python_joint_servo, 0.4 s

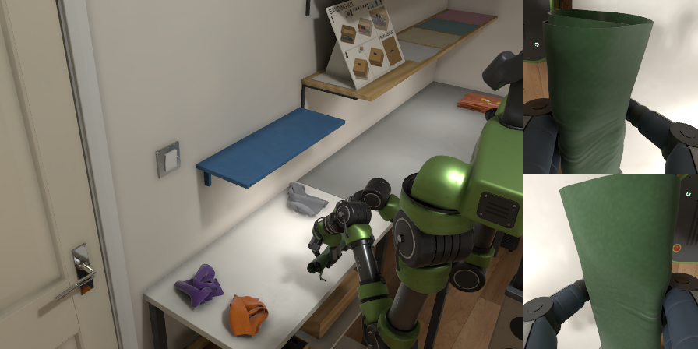R joints -16 -3 132 -5 -84 -167, 465 -111 76, 7 9 -99, -100 -5 -8, 1, tips 0 -10 143, 12 8 145, -12 10 145. L joints -37 4 124 -24 -88 -146, 459 -8 79, 9 -8 -99, 99 6 8, 2, tips 0 11 143, 12 -8 145, -12 -8 145. Torso joints 545. Camera -189 1071 1093, 55 -67 -50, -76 -64 1
right.servo_j([-0.283, -0.057, 2.297, -0.095, -1.463, -2.914])
right.gripper.move(0.001)
right.move_thumb(0.000, -0.010, 0.143)
right.move_index(0.012, 0.008, 0.145)
right.move_middle(-0.012, 0.010, 0.145)
left.servo_j([-0.641, 0.073, 2.157, -0.415, -1.544, -2.550])
left.gripper.move(0.002)
left.move_thumb(0.000, 0.011, 0.143)
left.move_index(0.012, -0.008, 0.145)
left.move_middle(-0.012, -0.008, 0.145)
torso.move(0.545)

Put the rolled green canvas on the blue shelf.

right.servo_j([-0.262, 0.053, 2.233, -0.075, -1.528, -2.930])
right.gripper.move(0.000)
right.move_thumb(0.000, -0.003, 0.141)
right.move_index(0.012, 0.004, 0.144)
right.move_middle(-0.012, 0.006, 0.144)
left.servo_j([-0.581, 0.157, 2.106, -0.364, -1.574, -2.601])
left.gripper.move(0.000)
left.move_thumb(0.000, 0.005, 0.141)
left.move_index(0.012, -0.004, 0.144)
left.move_middle(-0.012, -0.006, 0.144)
